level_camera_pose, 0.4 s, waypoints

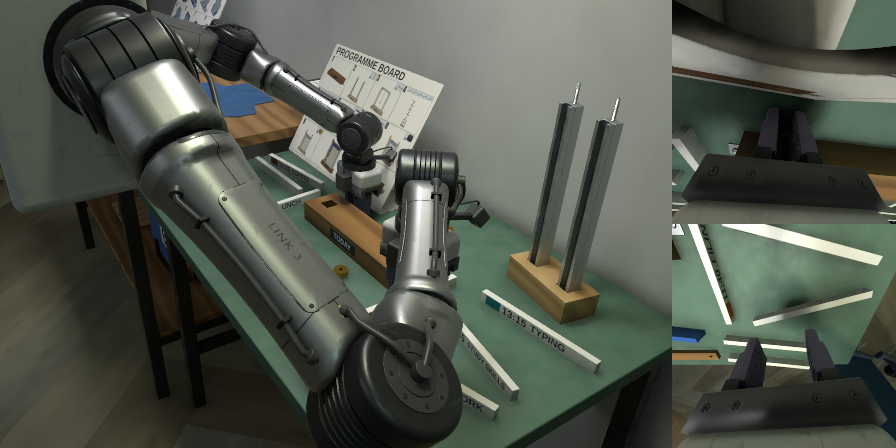R 114 488 665, 0 100 0, 67 0 -74, 50. L 52 602 1115, 1 100 0, 53 0 -85, 17. Camera 1337, 0 50 87, 100 -1 0
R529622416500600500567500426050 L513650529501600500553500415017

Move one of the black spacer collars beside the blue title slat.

R535625434500600500575500434050 L509636526501600500553500415000
